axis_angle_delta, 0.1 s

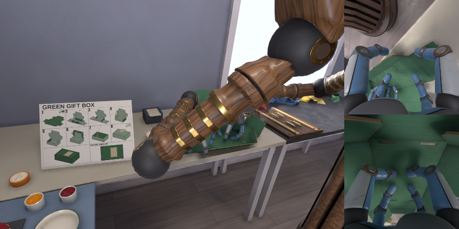R 567 -10 21, 2 17 -99, -68 72 11, 51, tips 0 -33 175, 32 -1 175, 0 38 178, -37 0 178. L 491 213 47, -2 -29 -96, 7 95 -29, 100, tips 0 60 179, 60 0 179, 0 -60 179, -60 0 179. Base. Camera -239 662 632, 84 -32 -44, -34 -94 4

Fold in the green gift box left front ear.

right position: -0.3 0.2 -1.0; rotation: 0.79 0.61 0.04 1.5; gripper: 5.3; thumb: 0.0 -0.4 0.3; index: 0.4 0.1 0.2; middle: 0.0 -0.2 -0.1; ring: 0.2 0.0 -0.1
left position: 2.5 -1.2 0.2; rotation: -0.99 0.11 0.02 3.0; gripper: 10.1; thumb: 0.0 0.1 0.0; index: 0.0 0.0 0.0; middle: 0.0 0.0 0.0; ring: 0.0 0.0 0.0
base: 0.0 0.0 0.0
